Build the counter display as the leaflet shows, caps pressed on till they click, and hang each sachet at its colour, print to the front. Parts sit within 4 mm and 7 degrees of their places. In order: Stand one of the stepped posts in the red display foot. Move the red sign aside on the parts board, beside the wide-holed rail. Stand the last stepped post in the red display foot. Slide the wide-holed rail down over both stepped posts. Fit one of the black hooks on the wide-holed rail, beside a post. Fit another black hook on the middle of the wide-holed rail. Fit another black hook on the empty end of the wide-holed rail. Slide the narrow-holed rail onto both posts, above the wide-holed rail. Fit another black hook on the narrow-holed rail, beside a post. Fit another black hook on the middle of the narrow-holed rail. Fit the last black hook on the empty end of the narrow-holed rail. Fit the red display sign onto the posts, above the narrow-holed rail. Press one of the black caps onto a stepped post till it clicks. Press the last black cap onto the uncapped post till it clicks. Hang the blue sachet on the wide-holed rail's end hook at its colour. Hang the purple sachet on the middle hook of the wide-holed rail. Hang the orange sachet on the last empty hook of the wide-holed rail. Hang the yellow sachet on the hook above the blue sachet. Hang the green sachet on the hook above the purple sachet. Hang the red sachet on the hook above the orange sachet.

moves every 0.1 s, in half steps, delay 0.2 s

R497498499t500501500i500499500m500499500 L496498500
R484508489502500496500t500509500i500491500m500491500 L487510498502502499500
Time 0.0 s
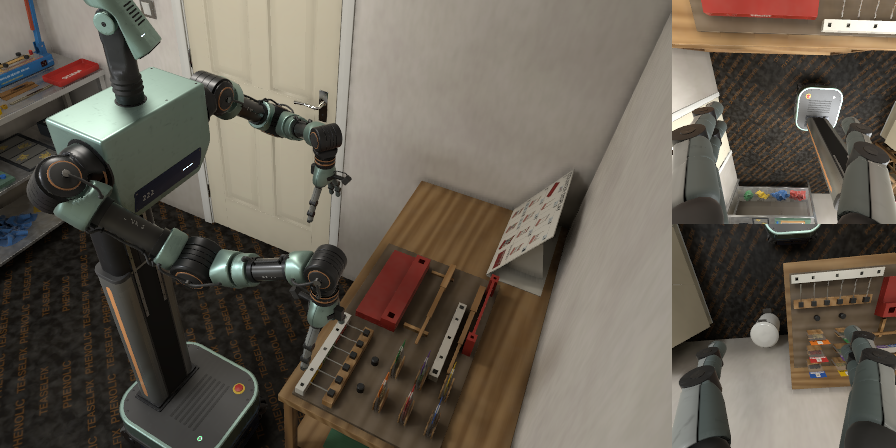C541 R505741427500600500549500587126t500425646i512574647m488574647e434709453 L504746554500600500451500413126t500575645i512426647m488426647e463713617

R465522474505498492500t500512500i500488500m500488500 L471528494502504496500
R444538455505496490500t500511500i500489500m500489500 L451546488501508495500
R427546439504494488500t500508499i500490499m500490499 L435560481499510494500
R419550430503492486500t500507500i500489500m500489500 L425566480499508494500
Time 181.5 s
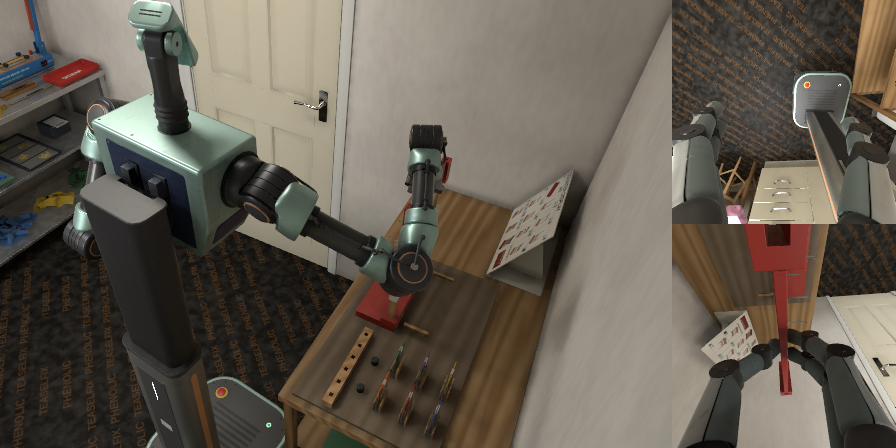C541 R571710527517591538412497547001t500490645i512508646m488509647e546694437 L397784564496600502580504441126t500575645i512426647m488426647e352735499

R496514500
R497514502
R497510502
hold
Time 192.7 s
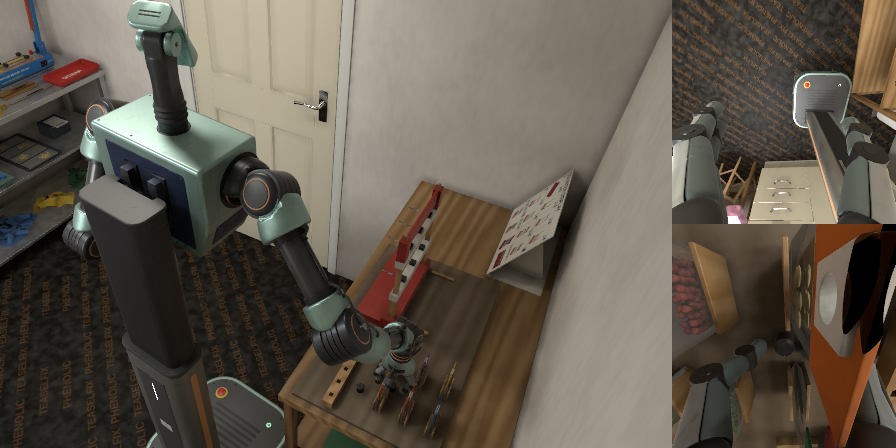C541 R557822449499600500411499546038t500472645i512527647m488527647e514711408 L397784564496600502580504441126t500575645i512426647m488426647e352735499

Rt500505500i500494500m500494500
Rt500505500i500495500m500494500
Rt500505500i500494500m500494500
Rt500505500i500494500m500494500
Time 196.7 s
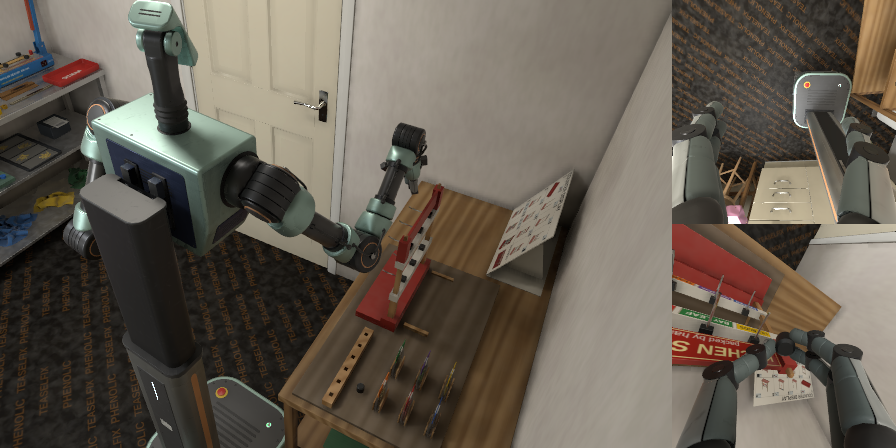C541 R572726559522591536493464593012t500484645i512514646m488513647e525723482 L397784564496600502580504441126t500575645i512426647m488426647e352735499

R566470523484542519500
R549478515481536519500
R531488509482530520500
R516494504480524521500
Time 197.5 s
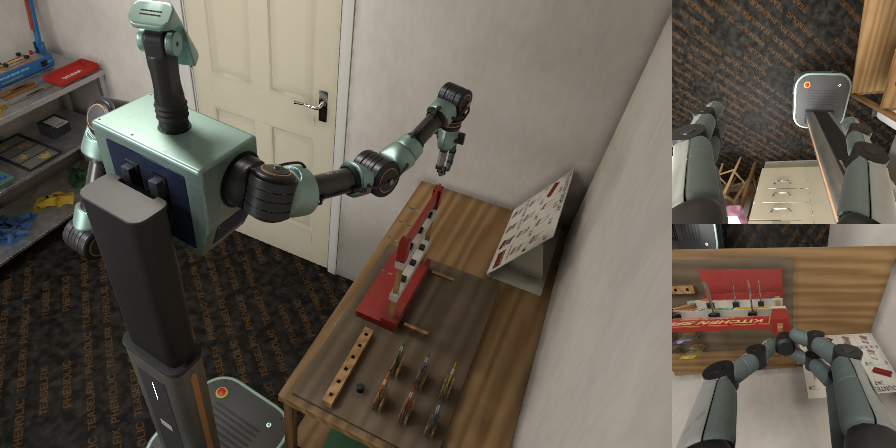C541 R592718566504600503545495589012t500484645i512514646m488513647e534685511 L397784564496600502580504441126t500575645i512426647m488426647e352735499

R496512498
R498510497
R498504497
hold
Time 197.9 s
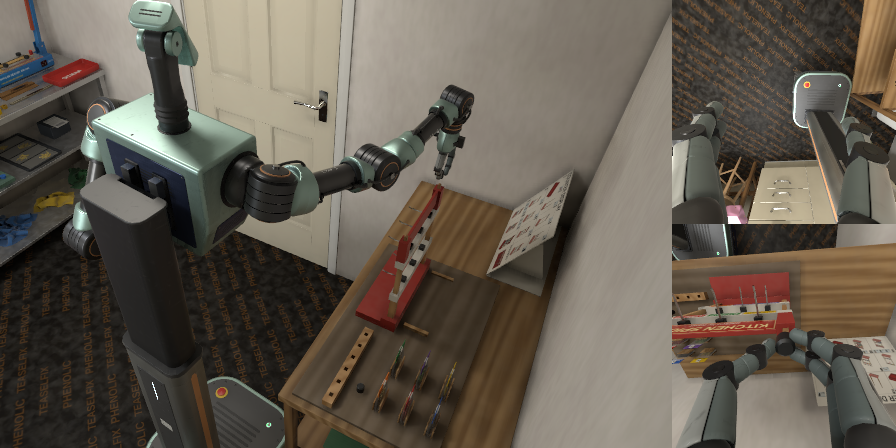C541 R591720565501600501548499588012t500484645i512514646m488513647e534681512 L396784564496600502580504441126t500575645i512426647m488426647e352735499

hold
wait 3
R496496498
R495496496
hold
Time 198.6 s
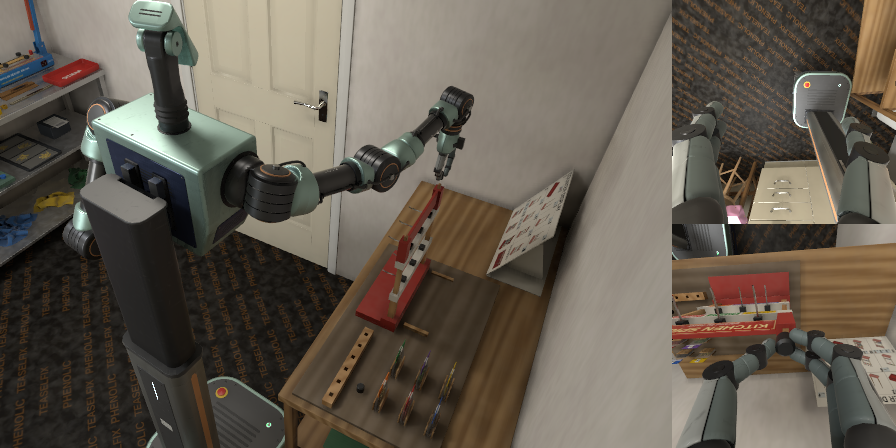C541 R591721565501600501548499588012t500484645i512514646m488513647e534682512 L396784564496600502580504441126t500575645i512426647m488426647e352735499

hold
hold
R502514496
R507526496503500501500
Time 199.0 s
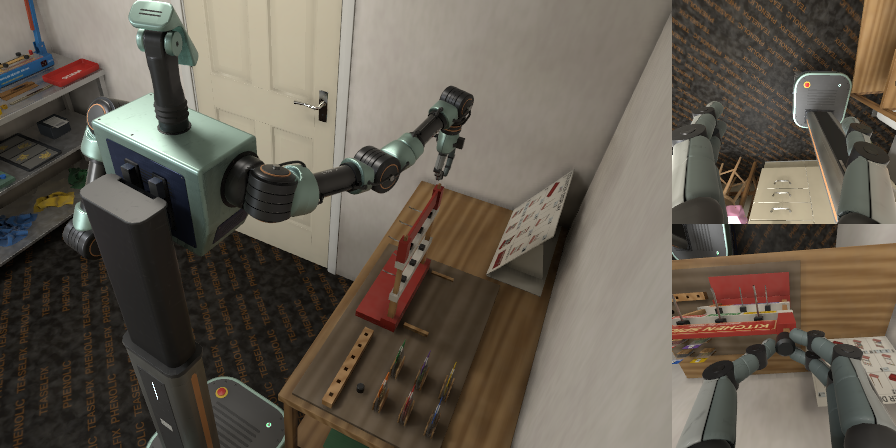C541 R591721565501600501548499588012t500484645i512514646m488513647e534682511 L397784564496600502580504441126t500575645i512426647m488426647e352735499

R504526495
R501518497
R497514499
R497510499
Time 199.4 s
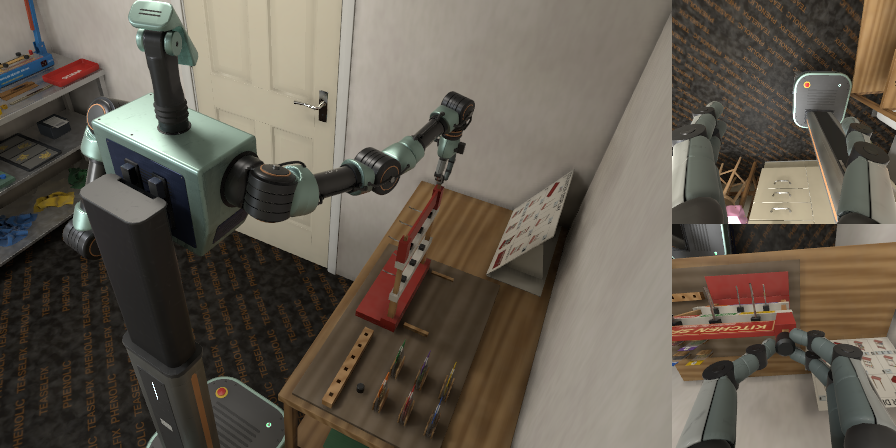C541 R592725565500600502548498588012t500484645i512514646m488513647e535683511 L397784564496600502580504441126t500575645i512426647m488426647e352735499

R496508498
R496506498
R496504498
hold
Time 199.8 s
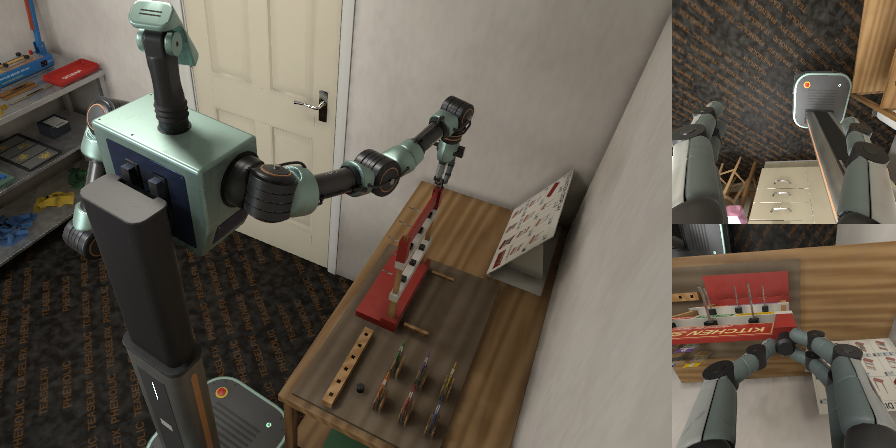C541 R592728565500600502548498588012t500484645i512514646m488513647e534684510 L396784564496600502580504441126t500575645i512426647m488426647e352735499

hold
hold
R498498497t500521490i500483493m500483493
R498500497t500532480i500474487m500474486
R498502497t500535477i500471485m500471484
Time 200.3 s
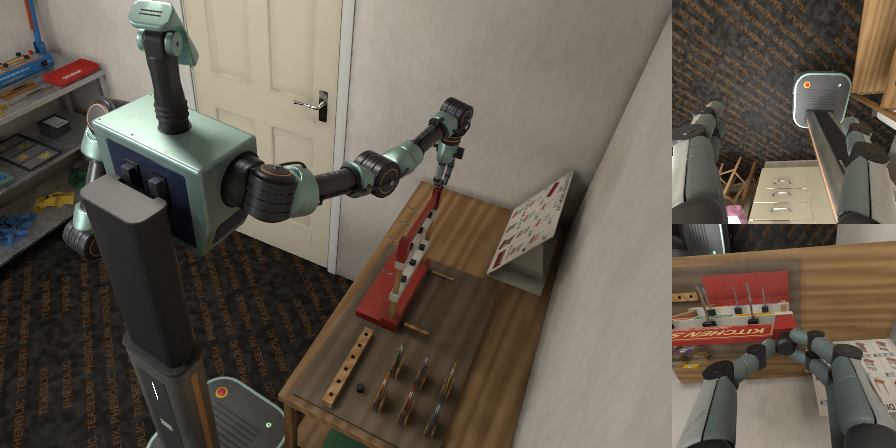C541 R592729565500600502548498588012t500484645i512514646m488513647e534685510 L397784564496600502580504441126t500575645i512426647m488426647e352735499

R496504498
R496510498t500533479
R496518498i500470484
R496524498
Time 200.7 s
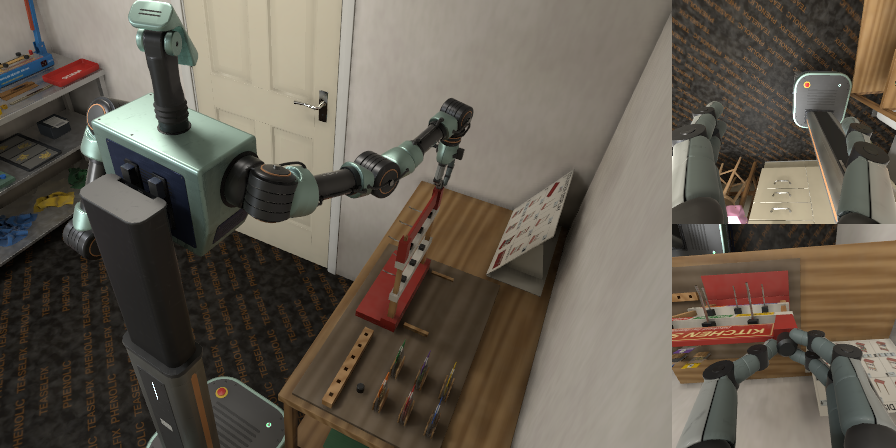C541 R592729565500600502548498588010t500486644i512514646m488512646e534685510 L396784564496600502580504441126t500575645i512426647m488426647e352735499

R499530498
R499530498
R501532497
hold
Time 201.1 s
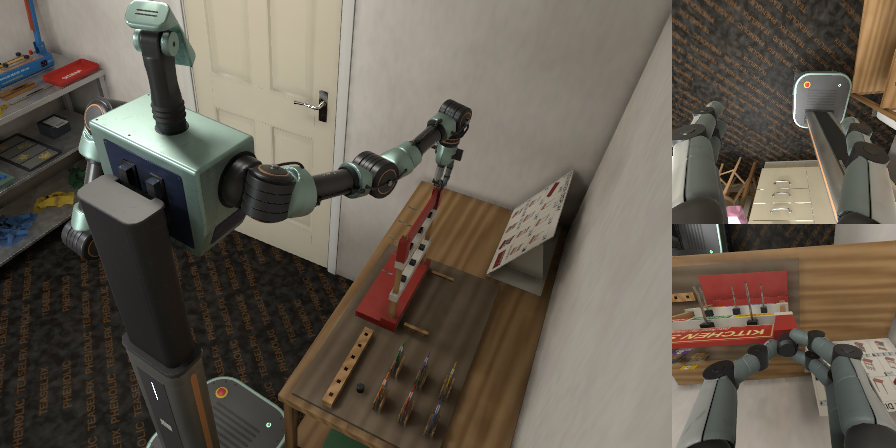C541 R592730565501600503548497588009t500487643i512514646m488512646e534685510 L396784564497600502580504441126t500575645i512426647m488426647e352735499

hold
hold
hold
R500520496
R500510496
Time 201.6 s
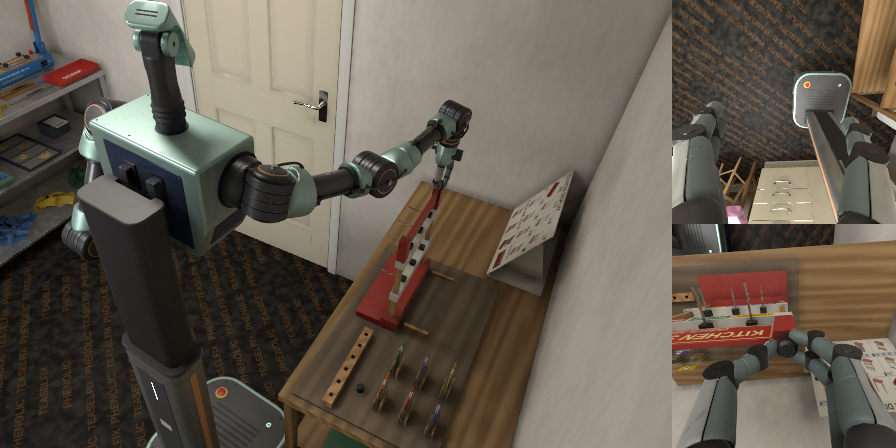C541 R592730565502600503548496588009t500487643i512513645m488512646e534685510 L396784564497600502580504441126t500575645i512426647m488426647e352735499

R501500497
R501492497
R498490497t500533479i500472486
hold
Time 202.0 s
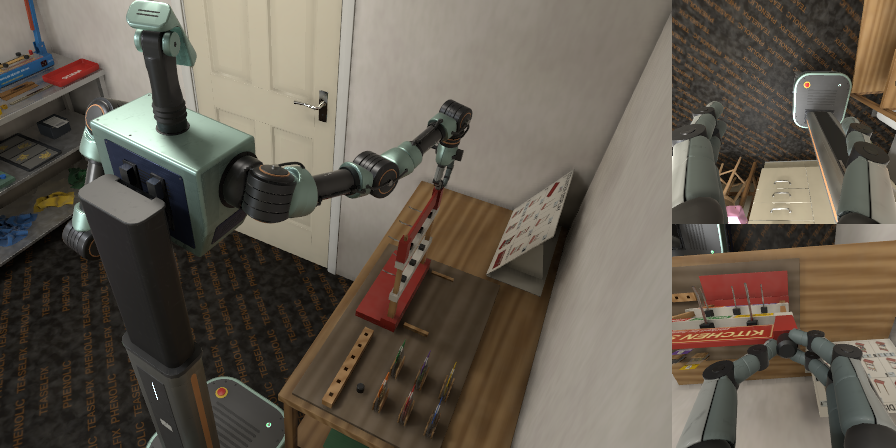C541 R592730565501600502548498588009t500487643i512513645m488512646e534685510 L396784564496600502580504441126t500575645i512426647m488426647e352736499

hold
hold
hold
hold
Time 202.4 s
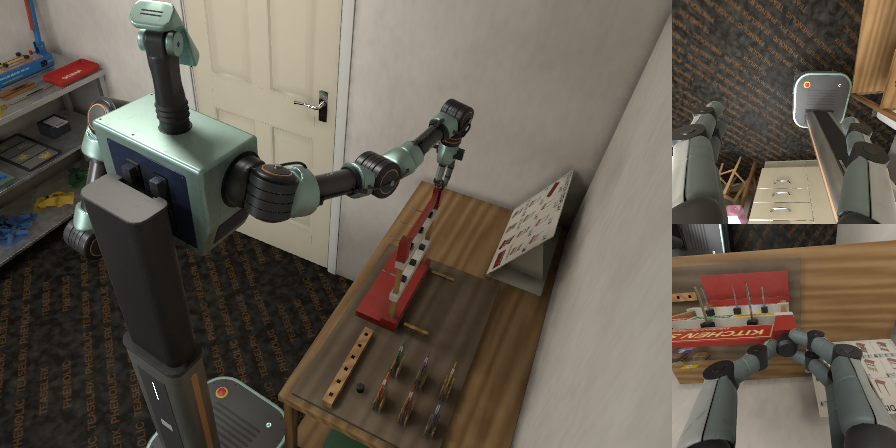C541 R592730565500600502548498588009t500486644i512513646m488512646e534685510 L397784564496600502580504441126t500575645i512426647m488426647e352735499

Rt500526485i500478490m500478489
R496498498t500509496i500492497m500492497
Rt500499500i500501500m500501500
Rt500498500i500502500m500502500
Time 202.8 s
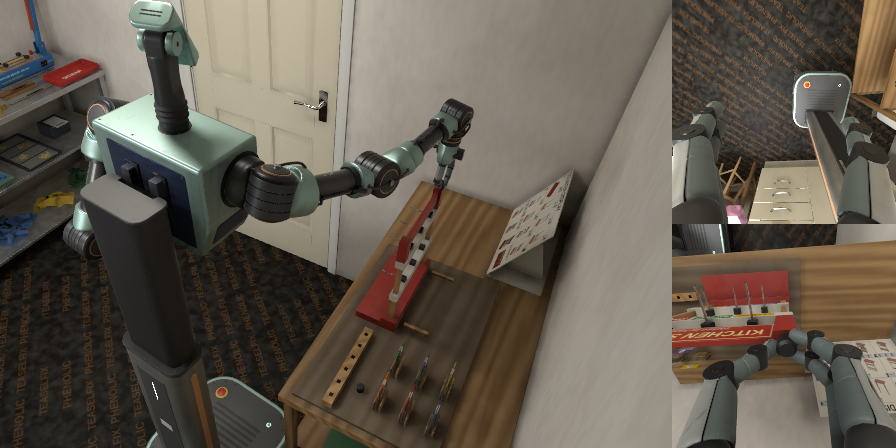C541 R592730565500600502548498588009t500486644i512513646m488512646e534685510 L397784564496600502580504441126t500575645i512426647m488426647e352735499

Rt500498500i500503500m500503500
Rt500497500i500504500m500503500
Rt500492500i500508500m500510500
Rt500492501i500508500m500511500
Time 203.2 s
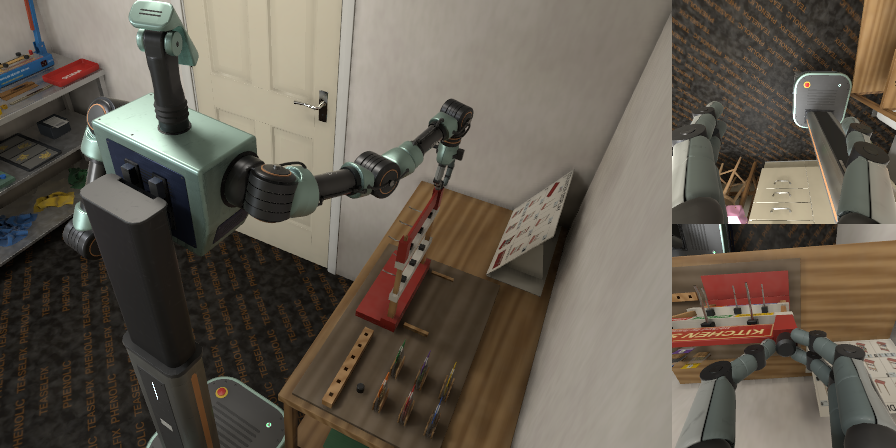C541 R592730565500600502548498588015t500483644i512516646m488515646e534685510 L396784564496600502580504441126t500575645i512426647m488426647e352735499

Rt500495501i500506500m500507500
R496494498t500496501i500505500m500505500
R497474499t500497500m500503500
R501454497t500497500
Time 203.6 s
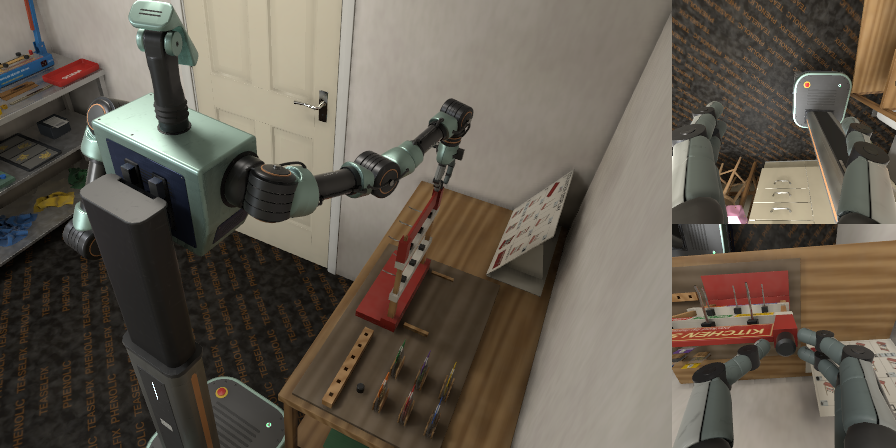C541 R592730565500600502548498588031t500475645i512524646m488524646e534685510 L396784564496600502580504441126t500575645i512426647m488426647e352735499

R514452484502502496500
R530466468502504492500
R547500446502506487500
R558530427501508483500
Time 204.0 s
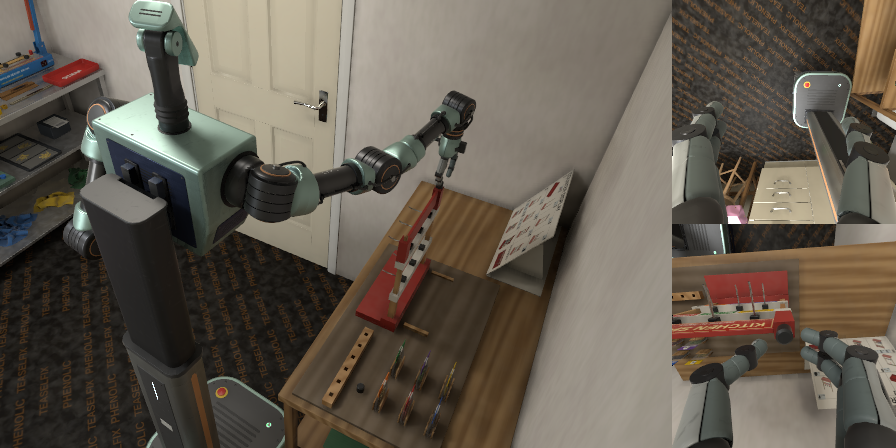C541 R594723564501600503548497588037t500472645i512526646m488527646e535682510 L396784564496600502580504441126t500575645i512426647m488426647e352735499

R555552417498506482500
R548558414496504482500
R540558417493500481500
R537560414493500481500
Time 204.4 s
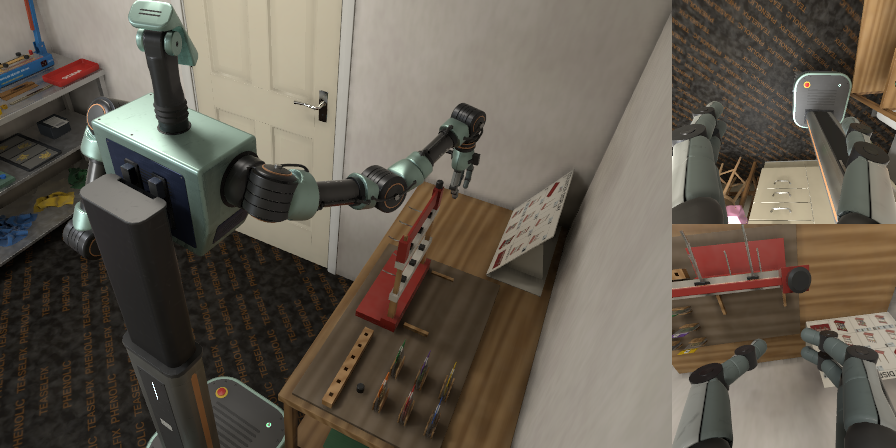C541 R605727551512599502552492585038t500472645i512527646m488527646e539692501 L397784564496600502580504441126t500575645i512426647m488426647e352735499

R537558414493500481500
R534554418492500484500
R528544434492500486500
R518528454494500490500
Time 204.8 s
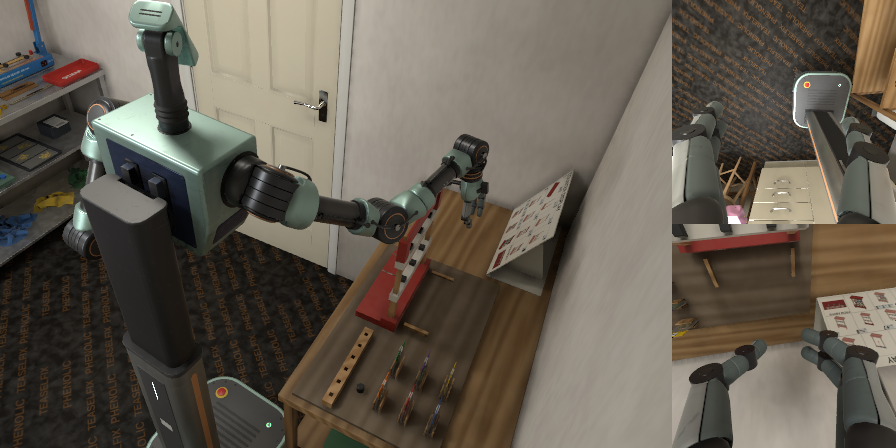C541 R614740533525597498551489586038t500472645i512527646m488527646e539704486 L397784564496600502580504441126t500575645i512426647m488426647e352735499

R509512476
R500502493
hold
hold
